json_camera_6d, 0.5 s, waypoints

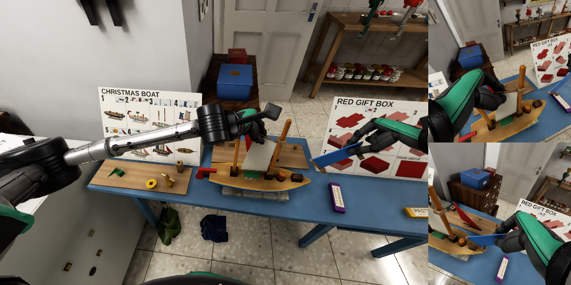R 364 15 475, -38 53 76, 11 -79 60, 0, tips 15 39 124, 23 51 126, 5 53 125, -10 43 56, -22 42 51. L 130 -12 503, 53 55 65, -17 81 -56, 0, tips 17 -39 124, 24 -52 125, 8 -50 125, -10 -43 56, -22 -42 51. Base. Head 12 45. Camera 633, -1 -68 -73
{"right": {"position": [0.364, 0.015, 0.475], "rotation": [-0.919, -0.313, -0.241, 0.110, -0.790, 0.603], "gripper": 0.000, "thumb": [0.015, 0.039, 0.124], "index": [0.023, 0.051, 0.126], "middle": [0.005, 0.053, 0.125], "ring": [-0.010, 0.043, 0.056], "little": [-0.022, 0.042, 0.051]}, "left": {"position": [0.130, -0.012, 0.503], "rotation": [0.833, -0.189, -0.521, -0.165, 0.813, -0.558], "gripper": 0.000, "thumb": [0.017, -0.039, 0.124], "index": [0.024, -0.052, 0.125], "middle": [0.008, -0.050, 0.125], "ring": [-0.010, -0.043, 0.056], "little": [-0.022, -0.042, 0.051]}, "base": [0.000, 0.000, 0.000], "head": [0.213, 0.787]}

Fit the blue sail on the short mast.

{"right": {"position": [0.364, 0.015, 0.475], "rotation": [-0.919, -0.313, -0.241, 0.111, -0.790, 0.603], "gripper": 0.000, "thumb": [0.017, 0.057, 0.117], "index": [0.021, 0.040, 0.121], "middle": [0.006, 0.045, 0.122], "ring": [-0.010, 0.043, 0.056], "little": [-0.021, 0.041, 0.052]}, "left": {"position": [0.130, -0.010, 0.505], "rotation": [0.836, -0.184, -0.517, -0.166, 0.812, -0.559], "gripper": 0.000, "thumb": [0.017, -0.055, 0.118], "index": [0.022, -0.046, 0.123], "middle": [0.005, -0.040, 0.119], "ring": [-0.010, -0.043, 0.056], "little": [-0.021, -0.042, 0.051]}, "base": [0.000, 0.000, -0.001], "head": [0.213, 0.787]}
